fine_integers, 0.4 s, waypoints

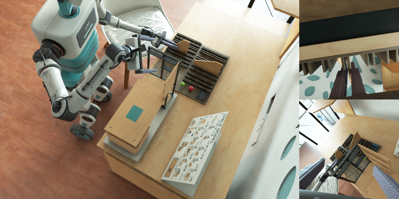R 505 -73 503, 38 64 -66, 34 -77 -54, 128. L 559 387 58, 98 -19 0, 19 98 0, 9. Base. Camera 693 -792 1457, -12 46 -88, 95 31 3
50544,-7280,50307,-23746,-2640,-6490,12775,55912,38663,5766,1570,15635,-1506,934,0,0,0

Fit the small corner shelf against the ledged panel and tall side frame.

50546,-7279,50305,-23747,-2640,-6489,12775,55910,38679,6454,1568,15635,-1500,25,-1,2,0
